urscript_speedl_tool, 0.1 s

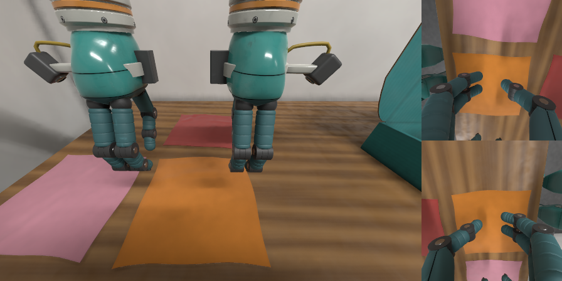R 45 139 168, 0 100 0, -1 0 -100, 29, tips 0 -24 146, 12 22 147, -12 22 147. L -104 139 169, -1 100 -1, 0 1 100, 28, tips 0 23 145, 12 -22 147, -12 -22 146. Base. Head 0 35. Camera 1055, 0 57 82, 100 0 0

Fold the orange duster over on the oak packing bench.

speedl(in_tool([0.004, 0.000, 0.030, 0.00, 0.00, 0.00]), a=5) # right
rq_move(195) # right
set_thumb([0.000, 0.000, 0.000]) # right
set_index([0.000, 0.000, 0.000]) # right
set_middle([0.000, 0.000, 0.000]) # right
speedl(in_tool([-0.004, 0.000, 0.030, 0.00, 0.00, 0.00]), a=5) # left
rq_move(198) # left
set_thumb([0.000, 0.000, 0.000]) # left
set_index([0.000, 0.000, 0.000]) # left
set_middle([0.000, 0.000, 0.000]) # left
set_base([0.000, 0.000, 0.00])
set_head([0.00, 0.00])
